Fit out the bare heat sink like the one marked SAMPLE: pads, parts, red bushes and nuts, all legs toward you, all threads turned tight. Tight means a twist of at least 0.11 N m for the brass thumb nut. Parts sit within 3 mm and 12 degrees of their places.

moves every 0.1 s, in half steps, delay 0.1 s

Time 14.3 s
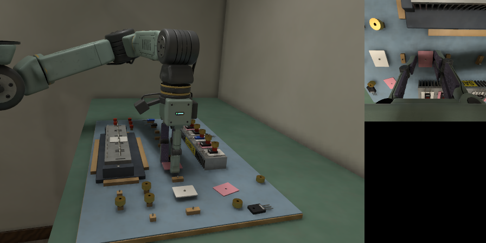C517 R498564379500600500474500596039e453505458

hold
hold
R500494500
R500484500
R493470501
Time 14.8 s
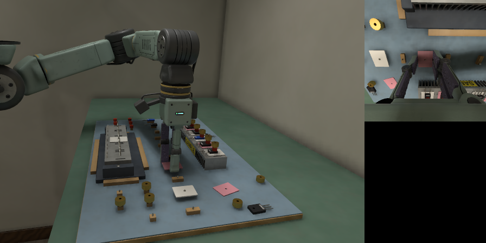C517 R497564379500600500474500596034e453505458

R483454504
R464444506
R444438510
R426448511
R415464512
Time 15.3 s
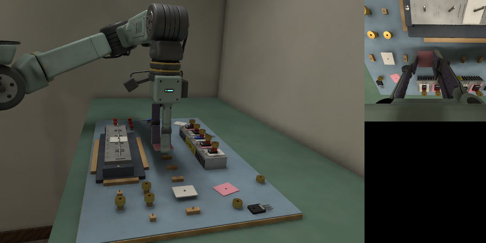C517 R490551381500600500474500596034e448499461

R413482514501502502500
R418500513
R434512510
R454516507
R477512503
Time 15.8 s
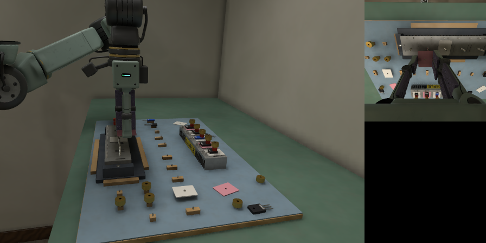C517 R469547384501600500475500597034e438496469

R491508502
R497506500
hold
hold
hold
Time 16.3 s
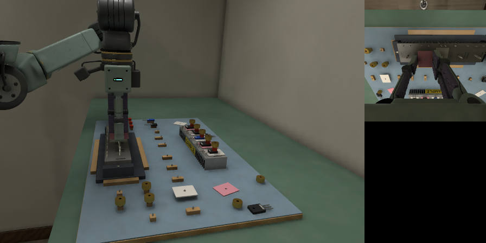C517 R466550385500600500475500597034e438496470

R500502500
R500506500
R500510500e497498503
R500510500
R500508500
R500508500
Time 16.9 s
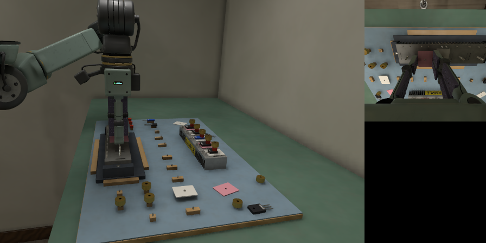C517 R466551385500600500475500597034e437496470

R500510500
R500510500
R500510500
R500510500
R500508500
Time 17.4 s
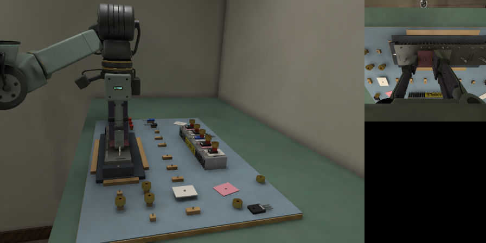C517 R466554385500600500475500597034e438497471

R500506500
hold
hold
hold
R500500500500500500510
R500500500500500500505
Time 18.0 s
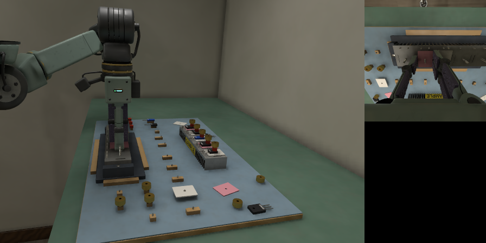C517 R466555385500600500475500597034e438498471

hold
hold
R502492499
R502480499
R508464494
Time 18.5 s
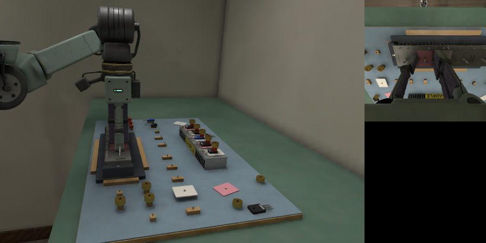C517 R466555385500600500475500597039e438498471

R519452485e522500482
R540458470500500500503e546512468
R560478454e558508451
R573494441
R578506437
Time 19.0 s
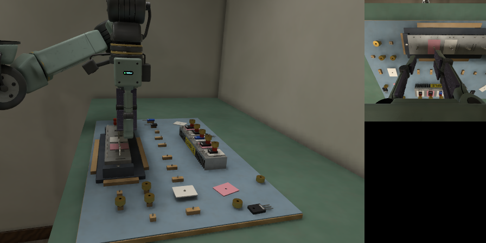C517 R474545379500600500475500597042e446498463

R581518434
R581536434
R578548437
R576558441
R562552452
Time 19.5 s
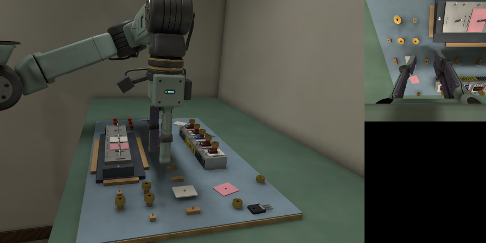C517 R495552361499600500475499597042e461500444

R542538466
R523522481
R511510494
hold
R500502500
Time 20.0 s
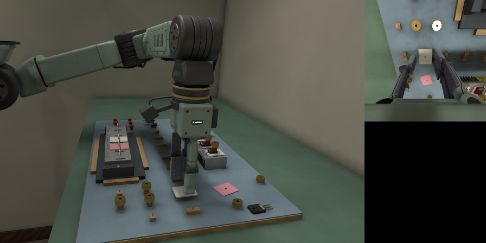C517 R504560353500600500475499597042e466505435

hold
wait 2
R500508500
R498514501
R498516501
R500514500
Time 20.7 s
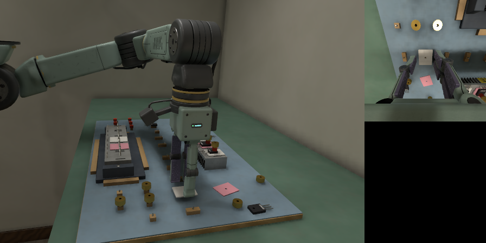C517 R504562353500600500475500597042e466506435

R500510500
hold
R500502500
R500500500500500500487
hold
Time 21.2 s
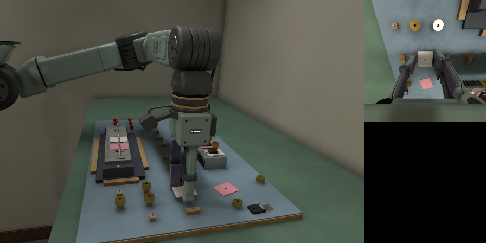C517 R504564353500600500475500597042e467507436

hold
hold
hold
hold
hold
R500492500
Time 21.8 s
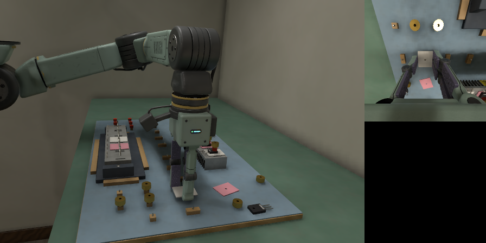C517 R504564353500600500475500597034e467507436

R498480501
R491466505
R479454512
R461448522
R444446533
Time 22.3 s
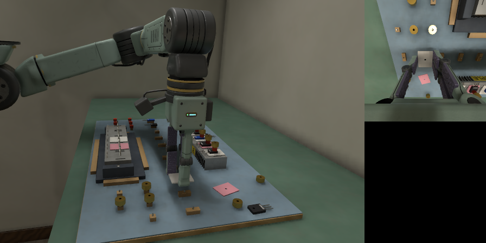C517 R501556355500600500475500597034e465504437

R429450540
R422456543
R418472546
R420488544
R426506542
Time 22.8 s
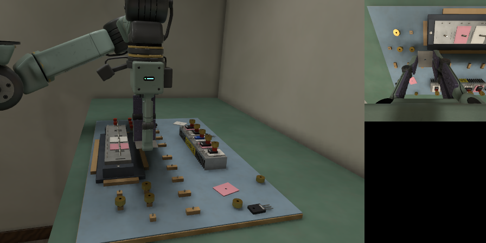C517 R482545366501600500475500597034e455497450

R437516536
R452518526
R471514515
R488512507
R496508501
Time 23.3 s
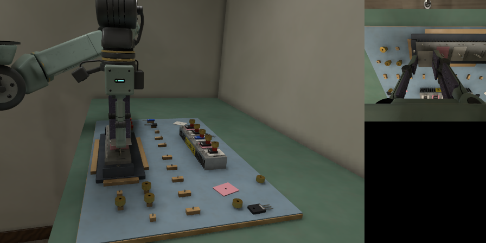C517 R469549374500600500475500597034e448498461

R500504500
hold
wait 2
R500504500
R497508500
R497510500
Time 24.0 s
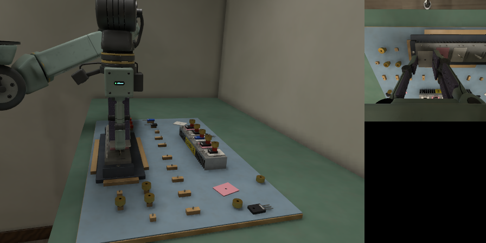C517 R469550374500600500475500597034e448499461

R500510500
R500510500
R500510500
R500510500
R500510500
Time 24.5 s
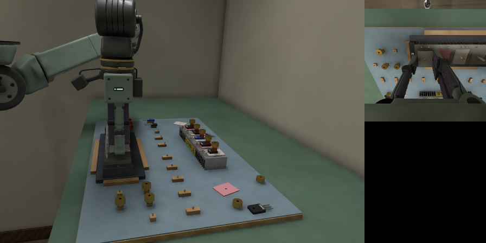C517 R469552374500600500475500597034e448500462

R500508500
R500508500
R500508500
hold
hold
